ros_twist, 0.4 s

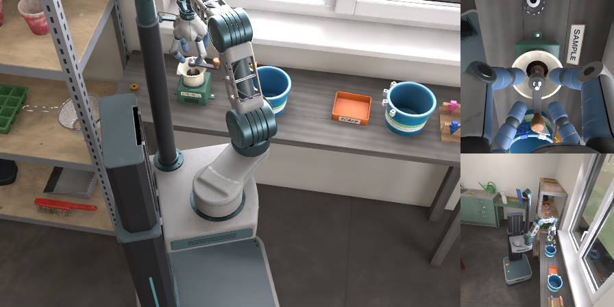R 68 512 190, 0 0 -100, 91 42 0, 52, tips 0 -36 157, 36 0 157, 0 36 157, -36 0 157. Base. Camera -66 -921 1494, 11 61 -79, 98 -19 -1

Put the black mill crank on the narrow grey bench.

twist: {linear: {x: 0.000, y: 0.002, z: -0.058}, angular: {x: 0.00, y: 0.00, z: -0.01}}
gripper: {position: 0.032}
thumb: {thumb_x: 0.000, thumb_y: 0.027, thumb_z: 0.000}
index: {index_x: -0.032, index_y: 0.000, index_z: 0.000}
middle: {middle_x: 0.000, middle_y: -0.025, middle_z: 0.000}
ring: {ring_x: 0.028, ring_y: 0.000, ring_z: 0.000}
cmd_vel: {linear: {x: 0.000, y: 0.000}, angular: {z: 0.000}}
